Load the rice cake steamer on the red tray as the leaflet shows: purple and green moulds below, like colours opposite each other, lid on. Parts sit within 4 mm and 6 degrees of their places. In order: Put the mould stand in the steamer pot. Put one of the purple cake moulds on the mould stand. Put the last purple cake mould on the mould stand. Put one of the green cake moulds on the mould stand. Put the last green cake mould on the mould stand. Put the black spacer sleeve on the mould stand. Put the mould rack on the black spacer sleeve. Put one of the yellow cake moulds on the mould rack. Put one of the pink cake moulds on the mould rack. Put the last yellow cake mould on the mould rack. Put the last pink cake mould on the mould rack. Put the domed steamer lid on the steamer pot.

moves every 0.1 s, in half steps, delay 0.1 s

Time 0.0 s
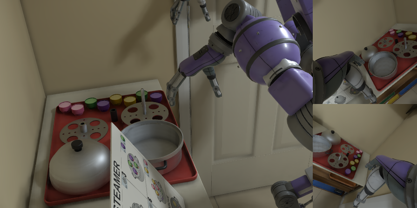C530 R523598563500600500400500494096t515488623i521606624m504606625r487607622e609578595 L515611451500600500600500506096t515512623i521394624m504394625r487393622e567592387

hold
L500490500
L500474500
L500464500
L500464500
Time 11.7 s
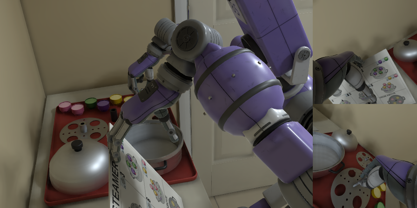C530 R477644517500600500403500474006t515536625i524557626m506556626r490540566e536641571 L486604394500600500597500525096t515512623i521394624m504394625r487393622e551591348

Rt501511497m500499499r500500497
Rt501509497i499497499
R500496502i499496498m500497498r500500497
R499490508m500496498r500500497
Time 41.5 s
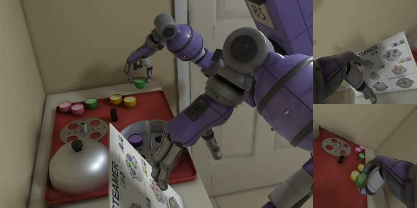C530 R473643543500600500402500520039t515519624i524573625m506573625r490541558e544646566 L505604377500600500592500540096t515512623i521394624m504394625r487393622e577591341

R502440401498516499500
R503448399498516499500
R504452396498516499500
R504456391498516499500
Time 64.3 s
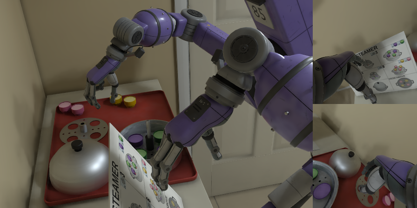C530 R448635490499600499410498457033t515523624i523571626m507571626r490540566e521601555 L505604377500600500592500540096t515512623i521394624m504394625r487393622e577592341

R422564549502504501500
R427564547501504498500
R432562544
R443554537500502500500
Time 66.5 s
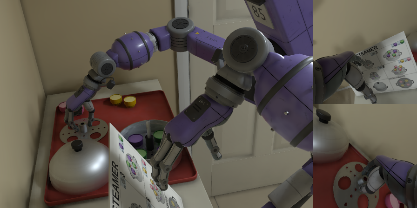C530 R424665505500600500408500460028t515525624i523568626m507568626r490540566e512606548 L505604377500600500592500540096t515512623i521394624m504394625r487393622e577591341

Rt500504500i500494499m500494499
Rt500504500i500495500m500494500
Rt500499500i500498500m500498500
Rt500504499i500500499
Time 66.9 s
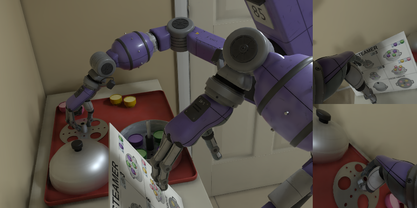C530 R424665505500600500408500460019t515528625i524562626m507562626r490540566e512606548 L505604377500600500592500540096t515512623i521394624m504394625r487393622e577591341

Rt501509498i499499499m499498498r500500497
R500496500t501513497i499497499m499496498
R503478499t501511497r500500497e499502502
R506454494t500510497i500494498m500494497r500500497
R522432484
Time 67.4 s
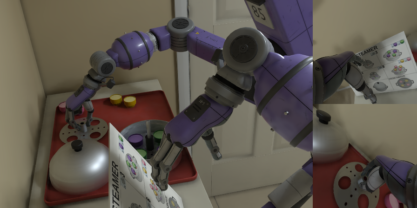C530 R425663505500600500408500460017t516530624i523563625m506563625r490540563e512606549 L505604377500600500592500540096t515512623i521394624m504394625r487393622e577591341

R539418473m500494498r500500497
R552418465i499495499r500501497
R560426459
R569430454499500497500r500501497
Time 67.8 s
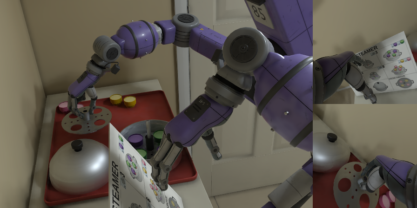C530 R432648500499600500408499460016t515530624i524562625m506562625r490541559e516603551 L505604377500600500592500540096t515512623i521394624m504394625r487393622e577591341

R573438453
R576444450
R580448447t502510498r500501499
R583452444
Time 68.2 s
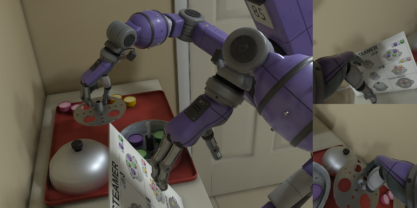C530 R446635490500600500408500460016t515530624i524562625m506562625r490541557e520600554 L505604377500600500592500540096t515512623i521394624m504394625r487393622e577591341

R585460443
R588470441e503478492
R590478442
R585494444
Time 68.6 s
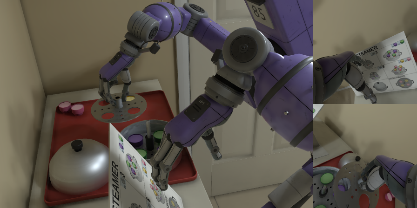C530 R464626478499600500408499460016t515530624i524562625m506562625r490542556e522595553 L505604377500600500592500540096t515512623i521394624m504394625r487393622e577591341

R577506448
R563518458
R543520473
R522514484
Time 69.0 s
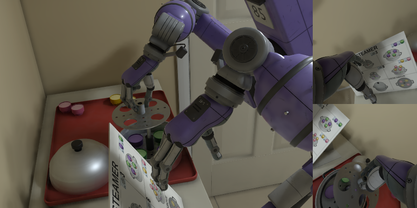C530 R480627468500600500408500460016t515530624i524562625m506562625r490542556e522590551 L505604377500600500592500540096t515512623i521394624m504394625r487393622e577591341

hold
hold
R499500502
R499502502
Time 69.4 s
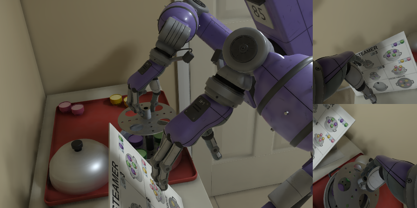C530 R483629466500600500408500460016t515530624i524562625m506562625r490542556e522589550 L505604377500600500592500540096t515512623i521394624m504394625r487393622e577591341

R502508501499508502500
R502514501497514501500
R502518501497510501500
R499522502t501510497i498494498r500501500
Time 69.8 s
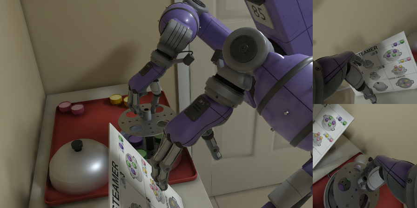C530 R483631466500600499407499464016t515530624i524562625m506562625r490542556e522589550 L505604377500600500592500540096t515512623i521394624m504394625r487393622e577591341

R500524500
R500524500
R500530500
R500536500
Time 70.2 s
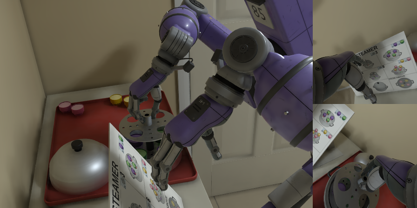C530 R483636466499600499406499466017t515530624i523562625m506562625r490543556e521591550 L505604377500600500592500540096t515512623i521394624m504394625r487393622e577591341

R500536500
R500532500
R500524500
R500516500
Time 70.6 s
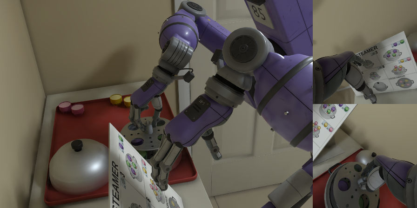C530 R483643466499600499406499466017t515530624i523562625m506562625r490543556e520593550 L505604377500600500592500540096t515512623i521394624m504394625r487393622e577591341

R500508500
hold
hold
R500502500t500508498i500496499m500496499e496508499
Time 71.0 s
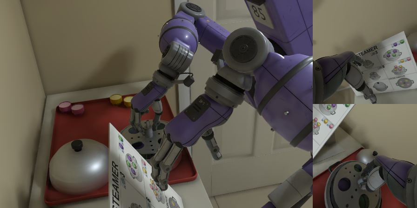C530 R483645466499600499406499466017t515530624i523562625m506561625r490543556e519594551 L505604377500600500592500540096t515512623i521394624m504394625r487393622e577591341

R500504500t500503500i500499500m500499500
Rt500499500i500501500m500501500
Rt500499500i499501500m500501500
Rt500498500i500502500m500502500
R500496500t500498500i500502500m500503500
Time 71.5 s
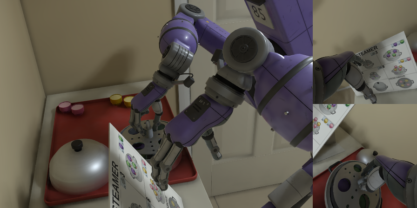C530 R483646466499600498406499466020t515528625i523563625m506563625r490543556e519595551 L505604377500600500592500540096t515512623i521394624m504394625r487393622e577592341

R499476504t500495500i500506500m500507500r500499501
R495458513t500490500i500511500m500512500r500499505
R481464549t500487500i500514500m500514500r500497507
R465482583r500498507
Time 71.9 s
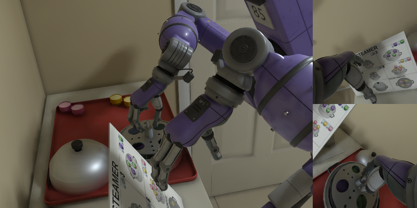C530 R482641467499600499406499466032t515523625i523570625m506570625r490542558e520594551 L505604377500600500592500540096t515512623i521394624m504394625r487393622e577592341

R456500603503498499500r500499505
R455508607503496499500
R455512607
R457516608502498501500r500500501
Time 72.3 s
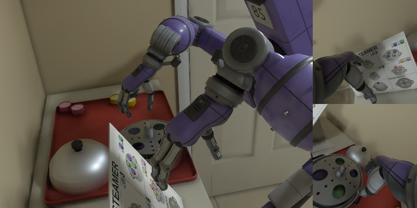C530 R474640487500600499407499464052t515513625i523580625m506580625r490540565e528612562 L505604377500600500592500540096t515512623i521394624m504394625r487393622e577592341

R456518610502498501500
R455518605502498501500
R455520605502498501500e523544506
R455522607
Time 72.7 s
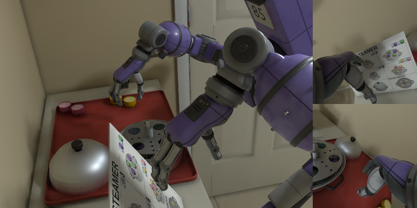C530 R465643509500600499407499463052t515513625i523580625m506580625r490540566e535629566 L505604377500600500592500540096t515512623i521394624m504394625r487393622e577592341

R457524608502498501500
R456524603502498501500
R457526600502498501500
R459526596502498501500
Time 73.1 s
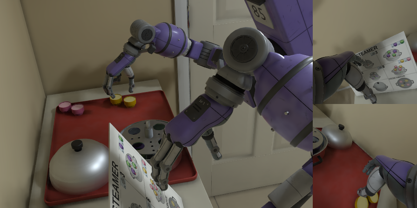C530 R456648531500600499408500461052t515513625i523580625m506580625r490540566e538635567 L505604377500600500592500540096t515512623i521394624m504394625r487393622e577591341

R469524578
R476518557
R487510532504500501500
hold
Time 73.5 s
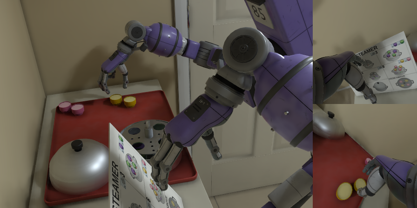C530 R450653548500600499408500460052t515513625i523580625m506580625r490540566e538635566 L505604377500600500592500540096t515512623i521394624m504394625r487393622e577591341

hold
R498500499500500500500
hold
hold
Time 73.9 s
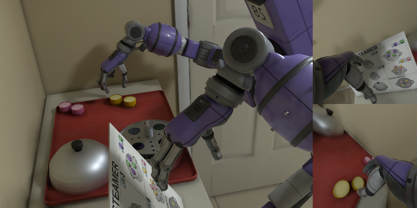C530 R449654549500600500408500460052t515513625i523580625m506580625r490540566e537634566 L505604377500600500592500540096t515512623i521394624m504394625r487393622e577591341

R499518497
R497536497
R498544499
R498536499
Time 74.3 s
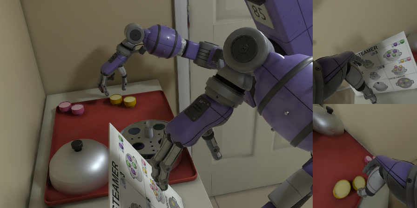C530 R449657549500600500408500460052t515513625i523580625m506580625r490540566e538635566 L505604377500600500592500540096t515512623i521394624m504394625r487393622e577591341

R500528500
R500516500
R500508500
hold
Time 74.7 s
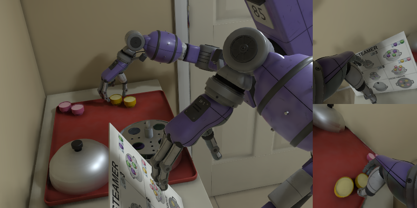C530 R448663549500600500408500460052t515513625i523580625m506580625r490540566e539638566 L505604377500600500592500540096t515512623i521394624m504394625r487393622e577591341

hold
hold
Rt500505500i500495500m500495500
hold
Rt500505500i500495500m500495500
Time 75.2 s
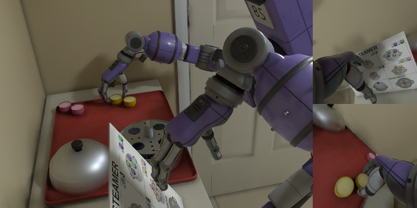C530 R448663549500600500408500460047t515515625i523577625m506578625r490540566e539638566 L505604377500600500592500540096t515512623i521394624m504394625r487393622e577591341

Rt500505500i500495500m500495500
Ri500495500m500495500
Rt500501500i500499500m500499500
Rt501506499i500499500m500498499r500500499
Rt501511498i500497499m500496498r500500497
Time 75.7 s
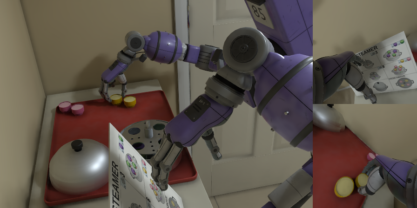C530 R448663549500600500408500460041t515517625i523573626m506573626r490540566e539638566 L505604377500600500592500540096t515512623i521394624m504394625r487393622e577591341

Rt501513498i500495499m500495498
Rt501511498i499494499r500500497
R500488500t501512498i499493499m500493499r500500497
R501464498
